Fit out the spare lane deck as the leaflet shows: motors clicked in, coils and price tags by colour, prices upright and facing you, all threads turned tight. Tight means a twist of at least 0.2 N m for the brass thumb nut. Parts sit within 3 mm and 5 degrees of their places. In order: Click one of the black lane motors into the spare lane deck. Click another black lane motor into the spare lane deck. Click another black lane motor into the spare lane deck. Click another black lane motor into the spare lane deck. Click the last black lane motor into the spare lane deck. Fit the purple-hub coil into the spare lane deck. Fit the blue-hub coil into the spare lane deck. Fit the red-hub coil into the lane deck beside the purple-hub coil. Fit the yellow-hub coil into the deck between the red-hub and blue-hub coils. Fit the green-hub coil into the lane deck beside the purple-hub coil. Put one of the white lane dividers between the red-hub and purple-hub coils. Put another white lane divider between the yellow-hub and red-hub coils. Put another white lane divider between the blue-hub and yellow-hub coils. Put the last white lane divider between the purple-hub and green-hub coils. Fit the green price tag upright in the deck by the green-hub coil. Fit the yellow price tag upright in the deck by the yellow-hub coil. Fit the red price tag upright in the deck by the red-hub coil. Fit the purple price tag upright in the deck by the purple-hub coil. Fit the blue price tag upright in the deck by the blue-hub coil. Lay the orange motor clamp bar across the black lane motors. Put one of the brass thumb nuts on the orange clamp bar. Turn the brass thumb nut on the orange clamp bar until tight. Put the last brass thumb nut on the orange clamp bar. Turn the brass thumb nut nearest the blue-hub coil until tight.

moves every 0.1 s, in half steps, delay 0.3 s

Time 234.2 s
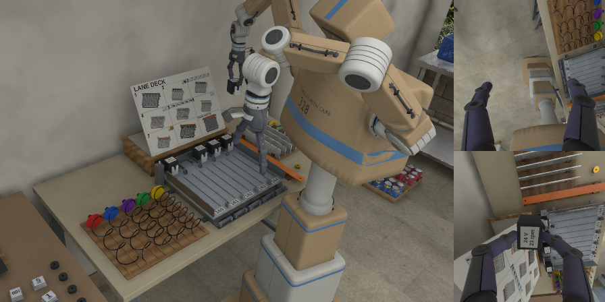C533 R522690688500600500550500413036t500474646i500526646e551577659 L520649479500600500458500591126t500575646i500426647e571575459

B549520478
B549520478
B550520477
B547518478
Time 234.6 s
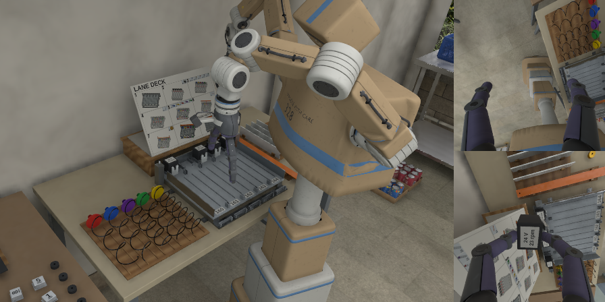C533 R516690677500600500544500410036t500474646i500526646e543577647 L501649469500600500464500593126t500575646i500426647e550575445

B545517480
B542517481
B538516483
B534514484
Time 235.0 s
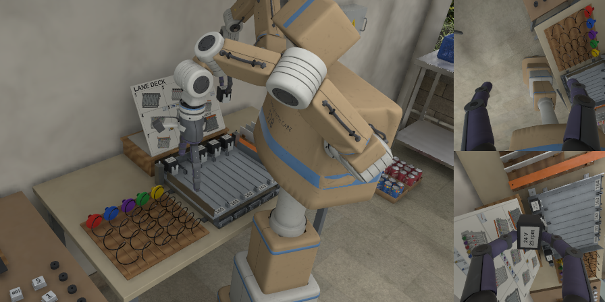C533 R510690666500600500538500408036t500474646i500526646e535577635 L481649460500600500470500595126t500575646i500426647e529575434

B530512486
B524510489
B519508492
B513505494
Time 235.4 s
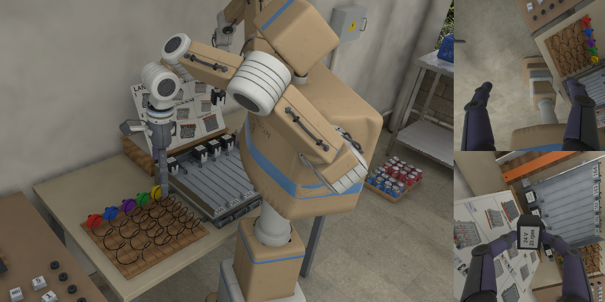C533 R504690659500600500534500406036t500474646i500526646e529577626 L466649454500600500475500597126t500575646i500426647e513575425

B507503497
hold
hold
hold
